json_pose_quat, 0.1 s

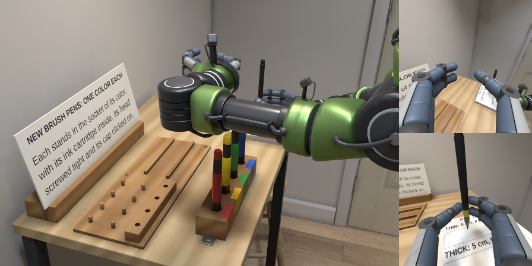R 405 -348 82, 97 -26 -2, -26 -97 1, 7, tips 0 -12 145, 12 12 146, -12 12 146. L 479 -98 270, 42 -91 0, -91 -42 0, 30, tips 0 24 145, 12 -23 147, -12 -23 147. Base. Camera 194 777 585, 29 -83 -47, -94 -33 1
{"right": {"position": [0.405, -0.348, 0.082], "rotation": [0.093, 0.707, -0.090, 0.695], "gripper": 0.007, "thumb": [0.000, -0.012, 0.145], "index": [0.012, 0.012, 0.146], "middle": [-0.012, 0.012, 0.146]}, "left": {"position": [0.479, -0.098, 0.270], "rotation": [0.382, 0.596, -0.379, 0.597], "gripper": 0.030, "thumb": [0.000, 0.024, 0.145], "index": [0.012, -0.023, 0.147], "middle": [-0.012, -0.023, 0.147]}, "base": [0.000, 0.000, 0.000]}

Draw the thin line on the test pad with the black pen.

{"right": {"position": [0.404, -0.350, 0.079], "rotation": [0.094, 0.708, -0.090, 0.694], "gripper": 0.000, "thumb": [0.000, 0.003, 0.138], "index": [0.012, -0.001, 0.141], "middle": [-0.012, -0.001, 0.140]}, "left": {"middle": [-0.012, -0.022, 0.146]}}
